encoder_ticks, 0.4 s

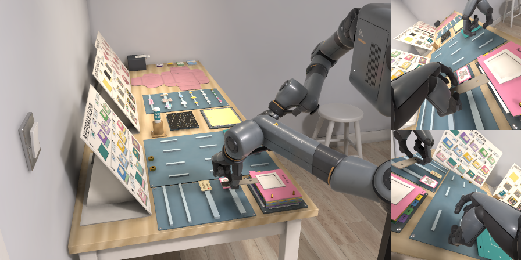R joints 8 62 -61 136 -5 -63 80, 397 -123 44, 3 10 -99, 100 9 4, 16, tips 17 24 107, 26 69 109, 6 44 74, -13 40 66. L joints 20 48 -39 116 60 -59 -17, 496 106 52, 0 0 -100, -42 91 0, 7, tips 17 -30 108, 25 -61 109, 6 -45 64, -13 -42 57. Torso joints 691. Base. Camera 515 1028 649, 7 -90 -42, -100 -6 -3
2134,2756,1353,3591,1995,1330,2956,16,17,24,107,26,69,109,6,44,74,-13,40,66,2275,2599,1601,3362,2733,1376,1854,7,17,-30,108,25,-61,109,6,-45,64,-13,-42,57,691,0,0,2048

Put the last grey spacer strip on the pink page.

2079,2977,1478,3556,2145,1586,2961,16,17,24,108,26,69,109,6,44,74,-13,40,67,2113,2696,1634,3539,2674,1407,1904,0,21,-53,95,23,-41,95,6,-45,63,-13,-42,57,691,0,0,2048
